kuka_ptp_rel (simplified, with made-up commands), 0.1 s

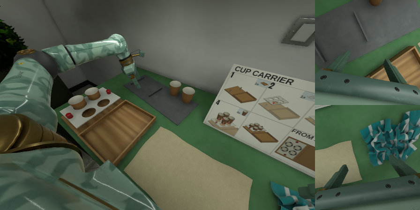R joints 85 67 -60 132 145 -133 113, 380 -283 176, 0 0 -100, 0 -100 0, 110. L joints 106 71 -95 84 128 -88 -11, 547 445 135, 20 -23 -95, -75 -67 0, 90. Torso joints 254. Base. Head 34 46. Camera 168 46 489, 57 39 -72, 56 -83 0

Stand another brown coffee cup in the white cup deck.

L: PTP_REL {A1 -0.77, A2 -4.21, A3 0.66, A4 -3.01, A5 -0.21, A6 1.30, A7 0.41}
